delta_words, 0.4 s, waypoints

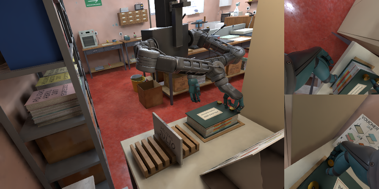R 412 484 690, 0 100 0, 64 0 -77, 31, tips 14 22 125, 23 68 125, 6 68 125, -10 40 66. L 303 509 879, -4 25 -97, -1 -97 -24, 41, tips 15 -19 124, 21 -74 125, 4 -75 125, -13 -75 121. Base. Camera 569, -6 45 89, 99 12 0

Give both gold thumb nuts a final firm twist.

R left 1 down 5 cw 6 close 28t503525493i499490497m499489497r500500497 L right 0 close 1t500501500i500500500m500499500r500500500 B500500500
